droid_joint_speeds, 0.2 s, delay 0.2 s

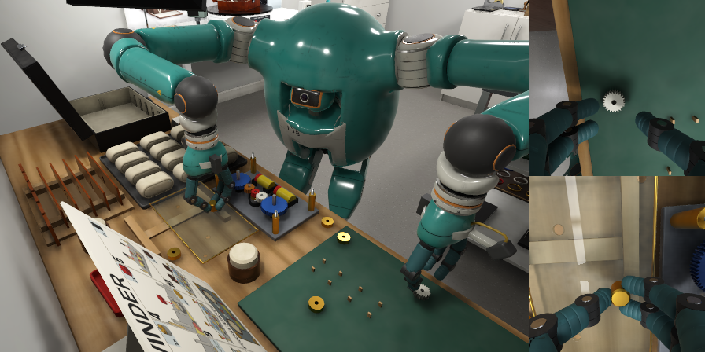R joints 115 53 -78 100 95 -86 -85, 507 -77 837, -1 1 -100, -92 39 1, 5, tips 0 -12 144, 12 12 145, -12 9 144. L joints 113 87 -85 100 -79 82 8, 524 337 856, -1 -1 -100, 87 -49 0, 34, tips 0 26 146, 12 -24 147, -12 -25 147. Torso joints 362. Base. Camera 953 273 1291, -73 -37 -57, -45 89 -1

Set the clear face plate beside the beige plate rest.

[0.00, 0.00, 0.00, 0.01, -0.01, 0.00, 0.01, 1.00, 0.000, -0.089, 0.059, 0.000, 0.069, 0.036, 0.000, 0.051, 0.028, 0.00, 0.00, 0.00, 0.00, 0.00, 0.00, 0.00, 0.73, 0.000, 0.000, 0.000, 0.000, 0.000, 0.000, 0.000, 0.000, 0.000, 0.000, 0.000, 0.000, 0.00]
